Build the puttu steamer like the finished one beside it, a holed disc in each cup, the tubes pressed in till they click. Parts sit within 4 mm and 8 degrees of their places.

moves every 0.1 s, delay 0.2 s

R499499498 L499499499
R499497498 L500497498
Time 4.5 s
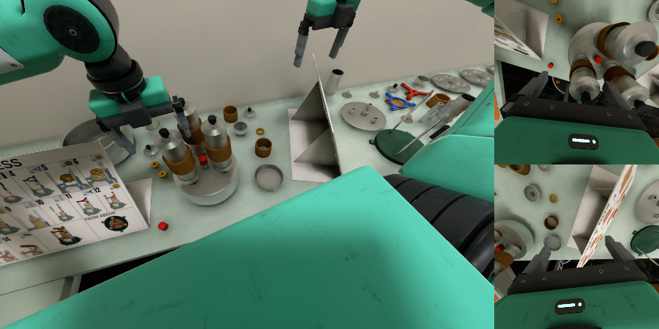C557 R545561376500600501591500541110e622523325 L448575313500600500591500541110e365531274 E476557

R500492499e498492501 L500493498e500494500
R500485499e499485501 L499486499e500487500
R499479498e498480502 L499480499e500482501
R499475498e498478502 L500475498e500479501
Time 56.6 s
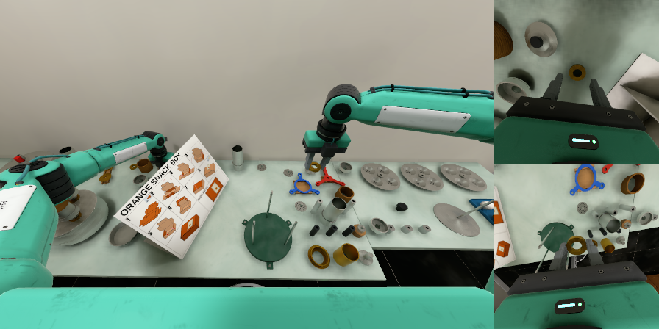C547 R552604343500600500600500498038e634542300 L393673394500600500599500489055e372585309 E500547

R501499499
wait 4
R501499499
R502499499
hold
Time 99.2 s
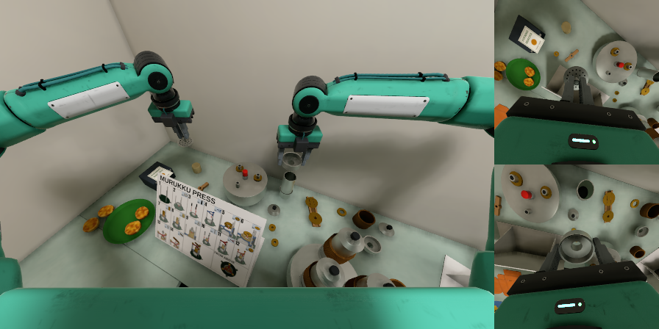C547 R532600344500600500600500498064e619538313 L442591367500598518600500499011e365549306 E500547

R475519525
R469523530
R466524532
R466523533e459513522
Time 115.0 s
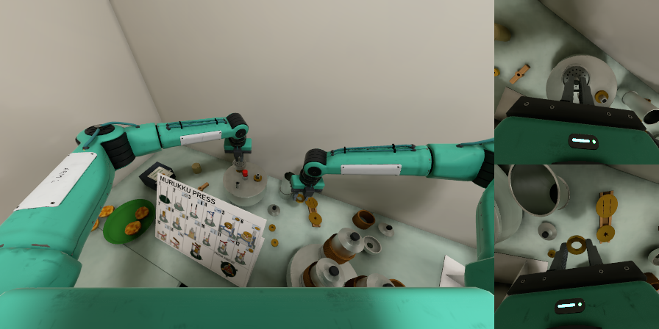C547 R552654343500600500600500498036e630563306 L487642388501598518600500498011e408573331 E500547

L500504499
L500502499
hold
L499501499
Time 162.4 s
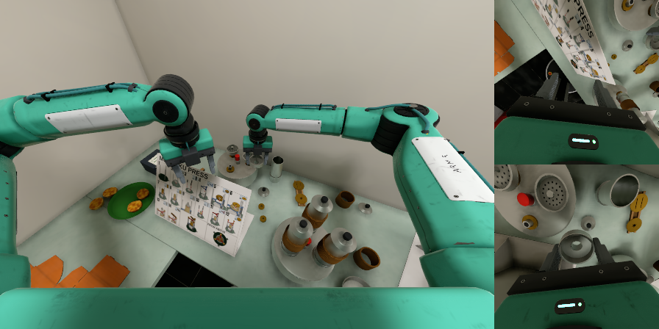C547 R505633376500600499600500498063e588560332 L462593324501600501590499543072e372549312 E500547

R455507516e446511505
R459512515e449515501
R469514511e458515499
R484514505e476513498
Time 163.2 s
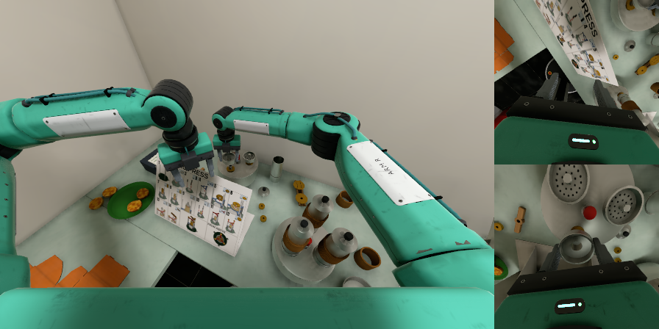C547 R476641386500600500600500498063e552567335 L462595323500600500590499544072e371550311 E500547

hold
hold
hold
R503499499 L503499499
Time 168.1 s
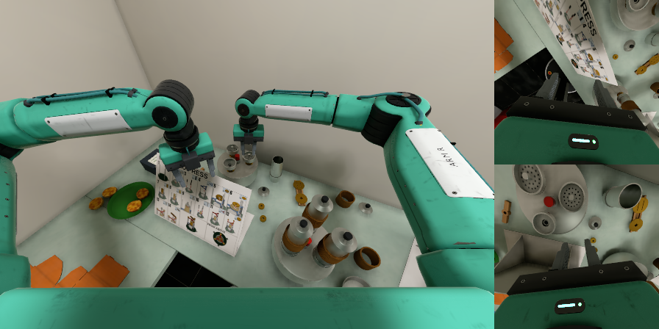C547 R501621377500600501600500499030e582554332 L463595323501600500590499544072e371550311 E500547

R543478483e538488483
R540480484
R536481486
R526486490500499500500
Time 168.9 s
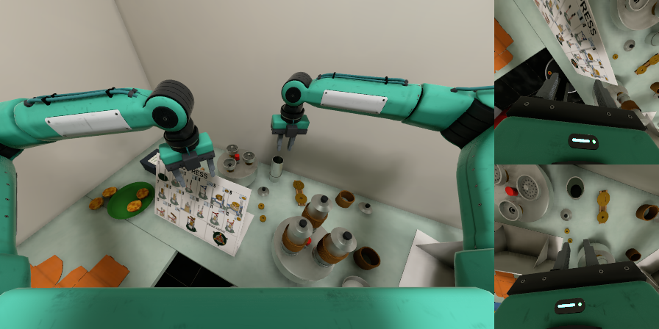C547 R531605366499600500600501500027e612546319 L463595323500600500590499544072e371550312 E500547

hold
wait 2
R499500498
hold
hold
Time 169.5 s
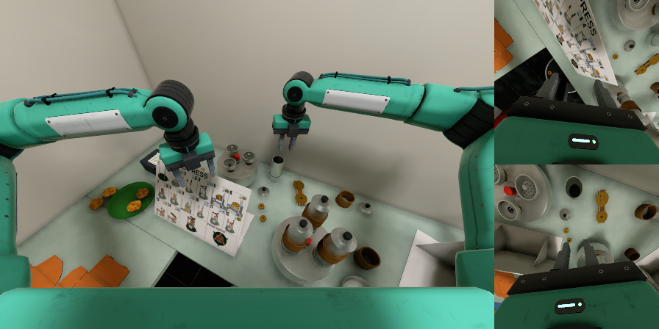C547 R532605366500600500600500500027e613546319 L463595323500600500590499544072e371550311 E500547

R500499499
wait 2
B500498498
B501492490
B503483480
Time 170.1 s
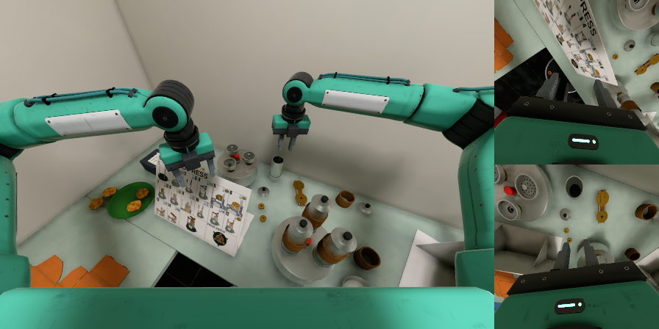C547 R532605366500600500600500500027e613546319 L463595323500600500590499544072e372550312 E500547

B505474470
B505465460
B506457450
B506450442
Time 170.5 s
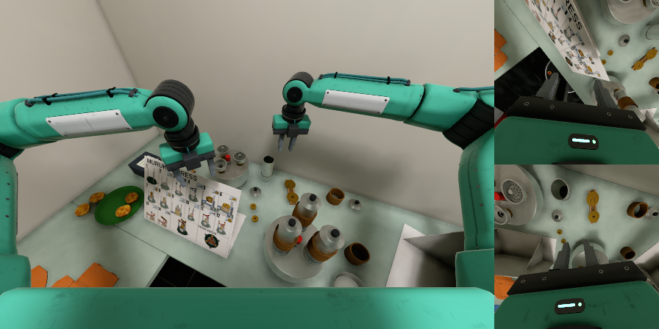C547 R533605366500600500600500500027e619546317 L464595323501600500590499544072e377550315 E500547

B506445436
B507441431
B507437426
B507435423
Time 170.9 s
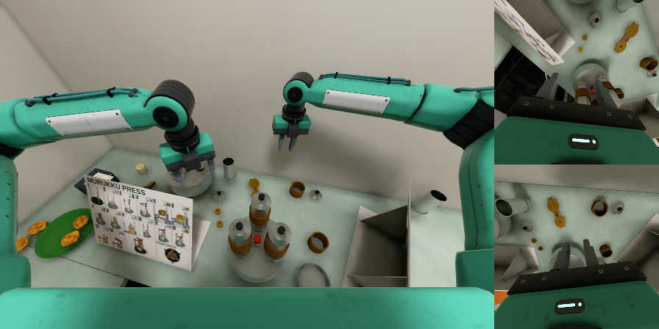C547 R532605365500600500600500500027e620546316 L463595323501600500590499544072e378550315 E500547

B507434423
B507434423
B507435425
B507438427
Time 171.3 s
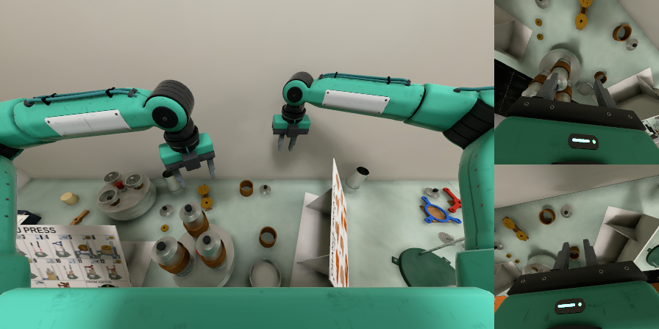C547 R532605365500600500600500500027e613545318 L463595322500600500590499544072e371549311 E500547

B507443432
B506448439
B506454446
B505461455
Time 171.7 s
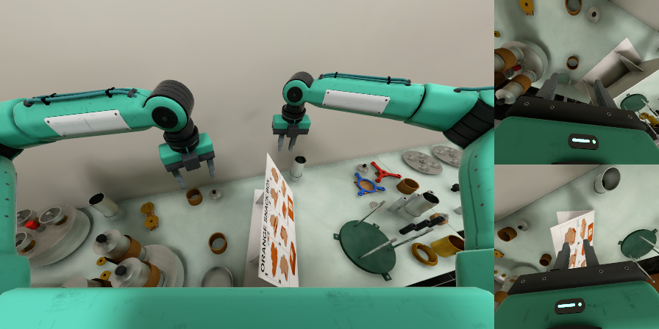C547 R531605365499600500600501500027e612545318 L462595322500600500590500544072e370549311 E500547

B504469464
B503478473
B502487484
B501495494
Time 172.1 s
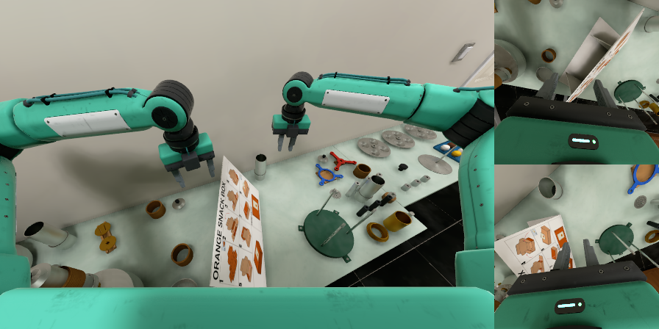C547 R531605365499600500600501500027e611545319 L462595323500600500590500544072e370550311 E500547

hold
hold
hold
hold
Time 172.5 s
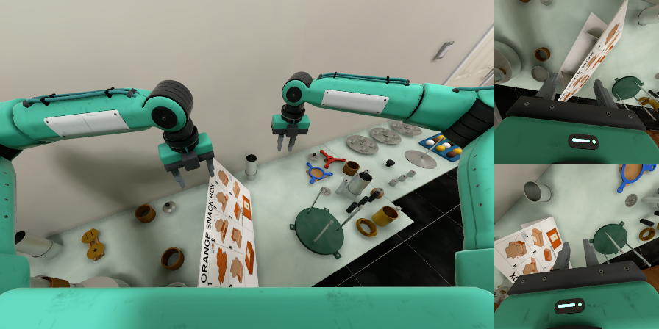C547 R531605366500600500600500500027e612546319 L462595323500600500590500544072e371550311 E500547

hold
hold
hold
R500500499 L500500500
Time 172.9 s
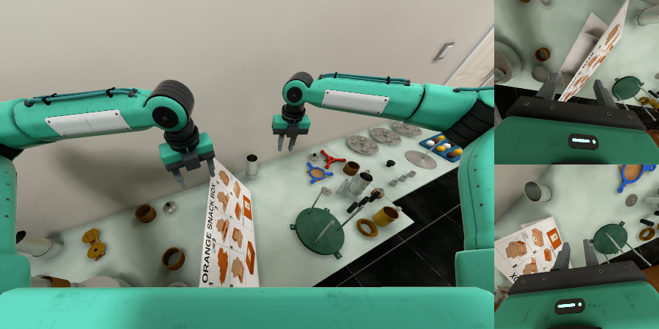C547 R532605366500600500600500500027e612546319 L463595323500600500590499544072e371550311 E500547

R505503499500499500500 L503501504
R511507500500498500500 L507503510
R521513501500495500500 L513506521501500501500
R529520501500493500500 L519509531502500501500
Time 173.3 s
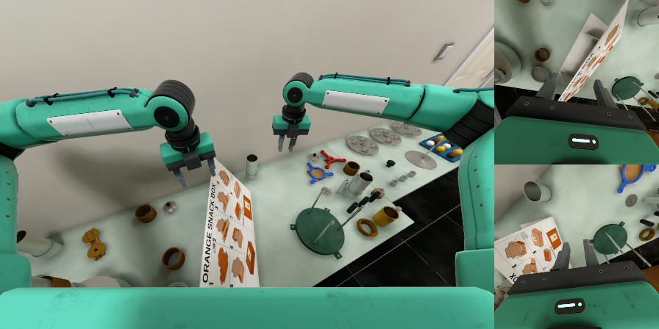C547 R533606366500600500600500501027e615547318 L464596325501600500590499544072e373550313 E500547

R536525502500492500500 L522511538503500501500
R539527502500491500500e521513485 L524512541503500501500
R539528501500491500500e522512483 L524513542503500501500
R539528502501491500500e520515484 L523513542503500501500
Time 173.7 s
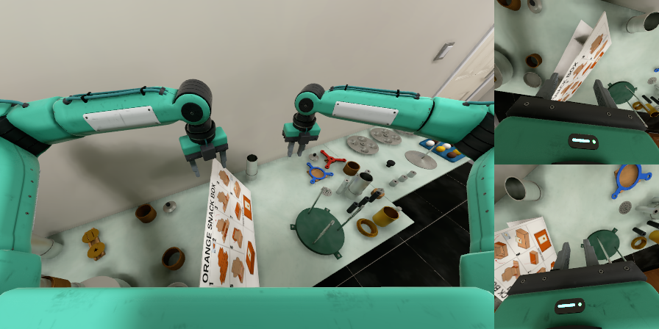C547 R544614367500600500599500511027e621551314 L470599337499600502590500544072e380552318 E500547

R539528502501491500500e518515484 L523512542503500501500
R539528502500491500500e516514485 L524513542503500501500
R539528502500491500500e514513485 L523513542503500501500
R538527502500491500500e512510487 L523512543503500501500
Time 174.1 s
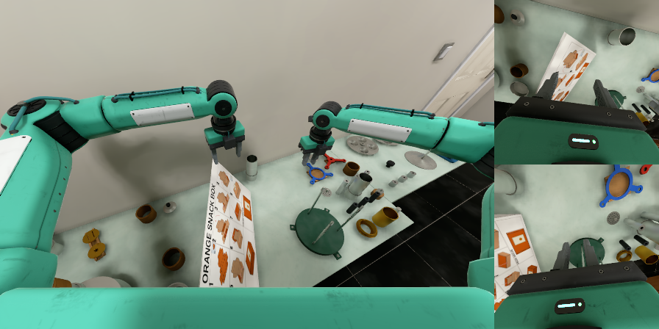C547 R562628368500600500597500525027e630557306 L481606356497600506590500544072e394555326 E500547

R538528502500491499500e510511488 L523515542503500501500
R537527502501491499500e508511490 L522517540503500500500
R537530502501491500500 L520523537503500500500
R535532502500491500500 L518529535504501501500
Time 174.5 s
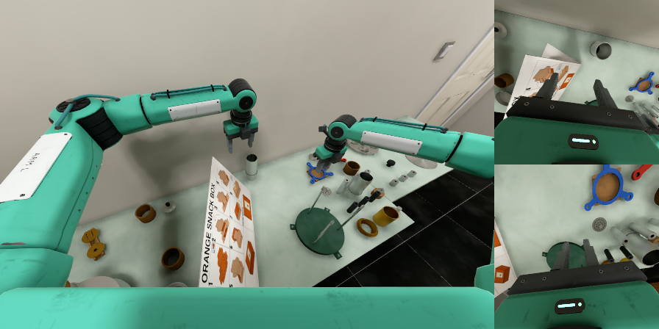C547 R579640369500600500592500538027e636562299 L491612375495599509590501544072e409557332 E500547

R530534501500491500500 L515536529
R523536501500492500500 L512540523503500501500e530521502
R512536500501495499500 L507538515e523517501
R502535499501498499500e492514508 L503532507503500500500
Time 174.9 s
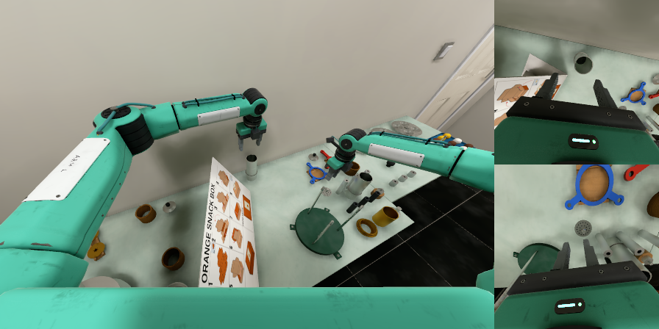C547 R596658371499600500585501552027e639570295 L500628392493599512590501543072e427566334 E500547

R498526499 L500519502
R499514499 L499505500
R499506498
R499501499
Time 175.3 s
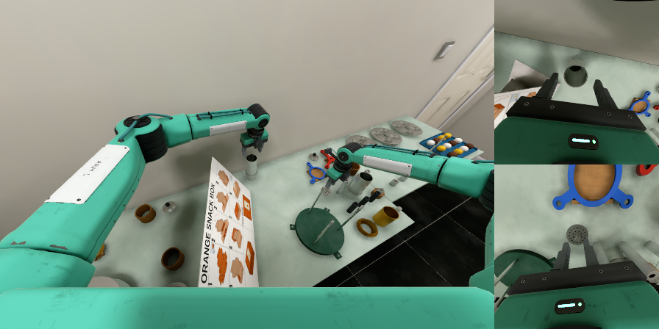C547 R598670371500600500584500555027e637573296 L502639395493599515590500543072e430570334 E500547

L499499499
hold
hold
hold
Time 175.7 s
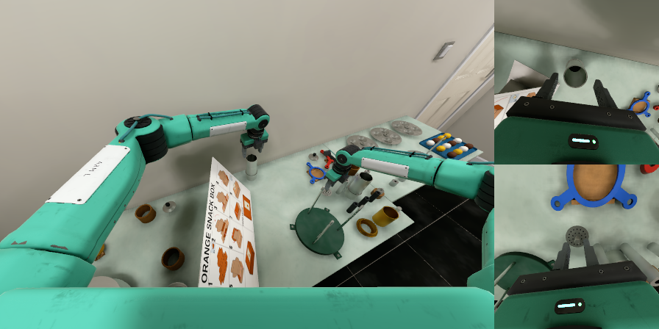C547 R598673371500600500584500555027e637575297 L502639396493599515590500543072e430570334 E500547

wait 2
R499498499 L498499498
L497499498
hold
R499498499
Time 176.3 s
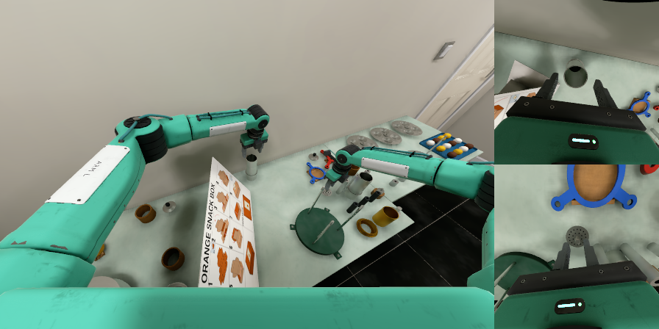C547 R598672371500600500584500555027e637574297 L501639395493599515590500543072e429570334 E500547

hold
R499499499 L499500499
R500502499 L499505499
R500505499 L498513500
R500509498 L498523500
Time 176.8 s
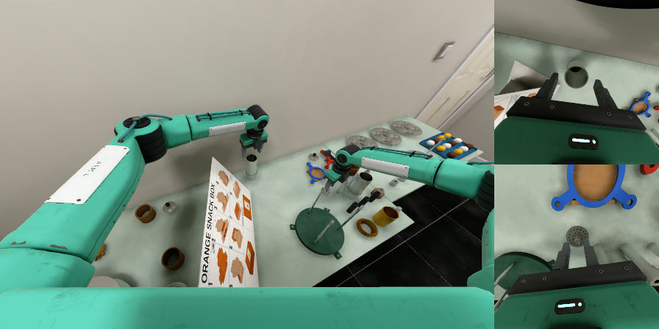C547 R598672371500600500584500555027e637574297 L501639395493599515590500543072e429570334 E500547

R501512498 L498529499
R501511499 L499525498
R500507499 L499516499
L499507499
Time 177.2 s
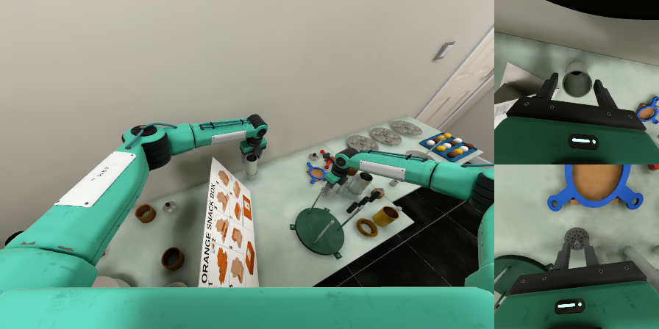C547 R599678371500600500584500555027e636577297 L501651396493599515590500543072e431577333 E500547

hold
hold
R499499499
R499499499500500500473 L499499499500500500460
L499499499500500500460
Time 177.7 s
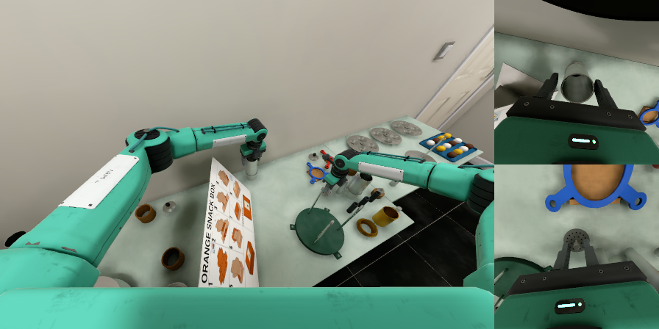C547 R599679371500600500584500555027e636578298 L501654396493599515590500543072e431579333 E500547

L499499499501500500460
L499499498501500500490
L498498499500500500490
L498492499500500500490
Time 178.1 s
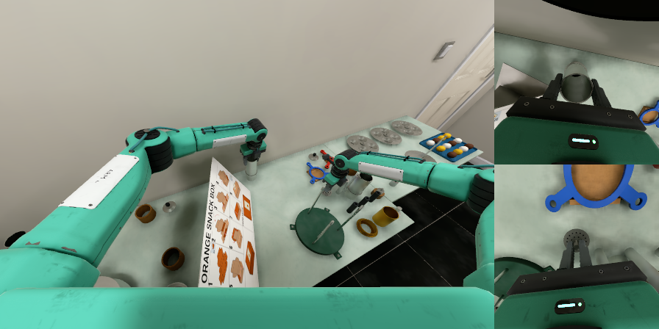C547 R599679371500600500584500555011e636578298 L501654396493598516590500543056e431579333 E500547

L499483499
R499496499 L500470499
R499492499 L499458499e498478503
R499485499 L499450498e498473503
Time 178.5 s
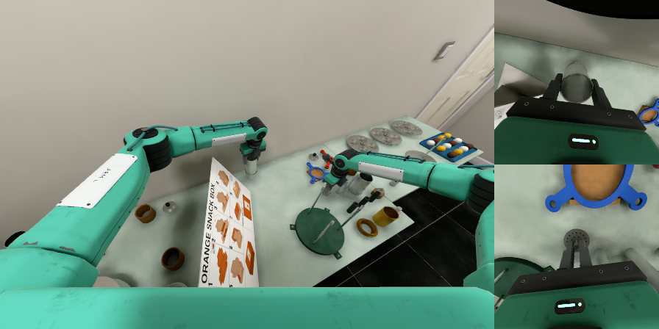C547 R599679371500600500584500555011e636578297 L501649396492598516590500543056e430575334 E500547

R499479499 L499447498e498473502
R499473499e503488499 L499446498500501500500e500474501
R499469499e501492501 L499446499500502500500e501474500
R499465499e504486497 L499446499500504500500e503473500
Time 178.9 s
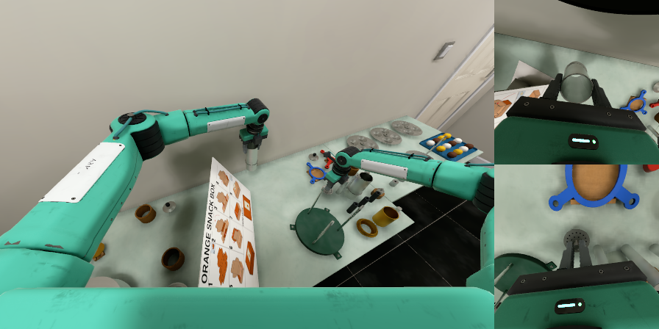C547 R599672371500600500584500555011e638573296 L501627395493598516590500543056e428562335 E500547

R499466498 L498448499500504500500
R496465499500502500500 L497447497500504500500
R492467498500504500500 L494447495500504500500
R485470498500505500500 L488450491500505500500e491475496
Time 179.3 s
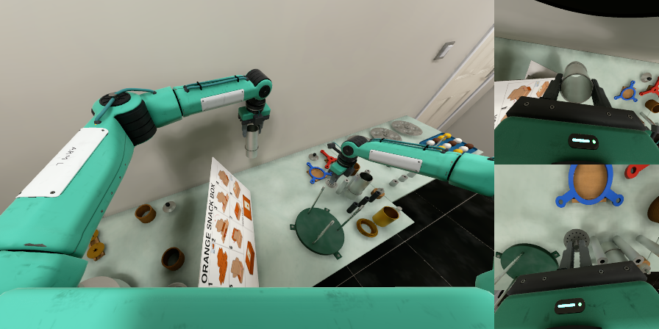C547 R599657371500600500584500555011e640567293 L501604395493599516592500538056e427551334 E500547

R479471498500506500500 L481453486501505500500e481476494
R474473497499507500500 L472460480500504500500e473481493
R473475497499507500500 L465469475500504500500e464488491
R473477497500507500500 L461479472500504500500e458493489
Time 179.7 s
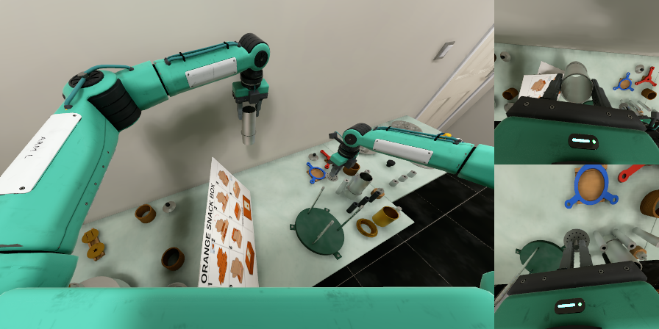C547 R592644370500600500588500547011e640563294 L495583391494598517595500531056e417541331 E500547

R472478497501506500500 L459488470499504500500e456499487
R472478497500506500500 L457494469499504500500e454502484
R472478497500507500500 L456498469500504500500e454505482
R471479496500507500500 L456500468500504500500e454506479
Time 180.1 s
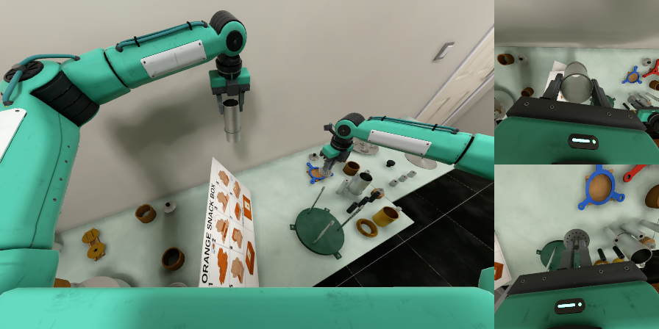C547 R580635369500600500593500538011e637560298 L478575379496598517597500525056e397539325 E500547

R471479496500507500500 L456501468499504500500e455506476
R471479497500507500500 L457500468499504500500e459506475
R471479497500506500500 L457500468500504500500e458507471
R471479497500506500500 L457500468500505500500
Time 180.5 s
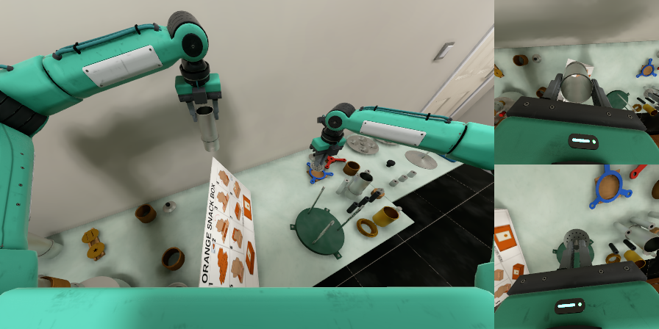C547 R568625368500600500596500527011e633556303 L459575365497598517598500519056e377541314 E500547

R471479497500507500500 L457500468499504500500
R472480497500507500500e484489514 L457500468499504500500
R472480497500506500500 L457500469500504501500
R472479496500506500500 L457500469500504501500
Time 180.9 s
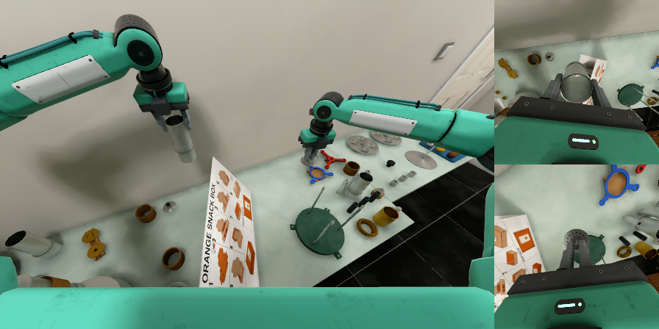C547 R556618368500600500598500519011e628553308 L443575353498598518599500513056e363543303 E500547

R472479496500507500500 L458500468499504500500
R473480497500507500500 L458500468499504500500
R475481498500506500500 L458499469500504500500
R479484497500505500500e483490510 L461499471500504500500
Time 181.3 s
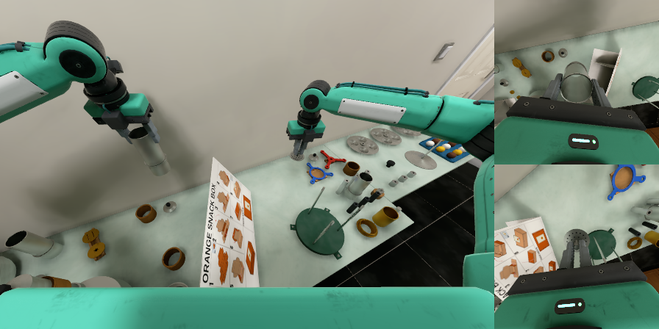C547 R544609366500600500600500508011e621549314 L424576340499598518600500506056e349548284 E500547

R484487497500504500500 L465499473500504500500
R490491498500503500500 L476499480500503501500
R494494499 L486499488
L495499495
